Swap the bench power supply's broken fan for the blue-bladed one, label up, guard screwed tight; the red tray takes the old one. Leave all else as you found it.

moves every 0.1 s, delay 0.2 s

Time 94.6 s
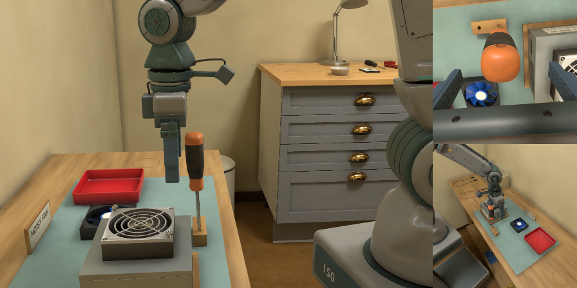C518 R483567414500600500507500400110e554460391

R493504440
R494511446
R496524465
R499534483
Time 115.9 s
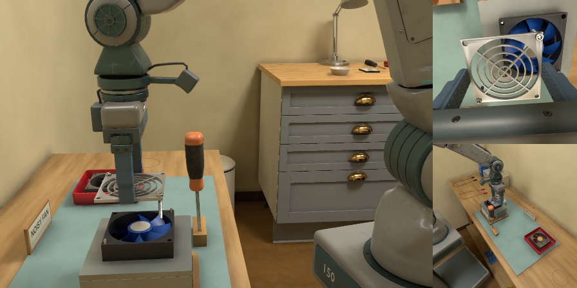C518 R471566388500600501508501400091e548462385

hold
hold
R500500501
hold
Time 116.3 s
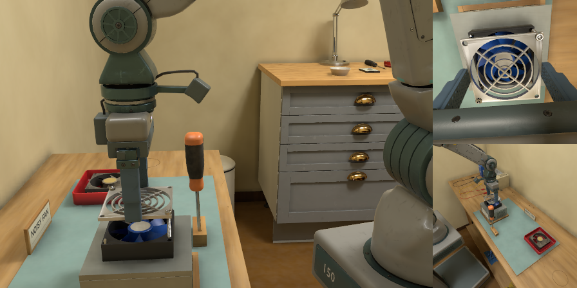C518 R474566380500600501509501400091e550462383

hold
R500501501500501500500
R499503501
R499505501
R500506501
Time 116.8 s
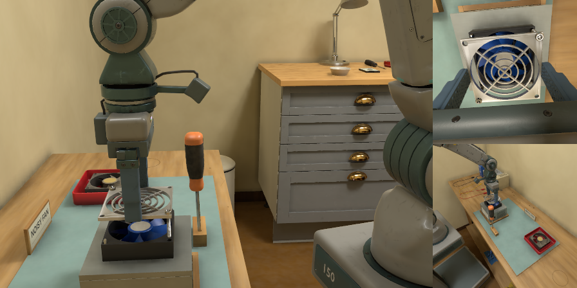C518 R474567380500600501508501400091e550462383

R501507500
R500508500
hold
R500502500
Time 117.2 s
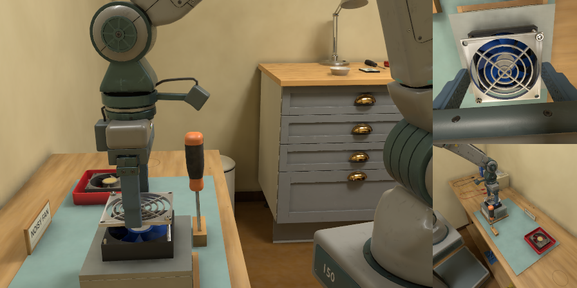C518 R474569381500600501508501400091e548462383

hold
hold
hold
R501502500
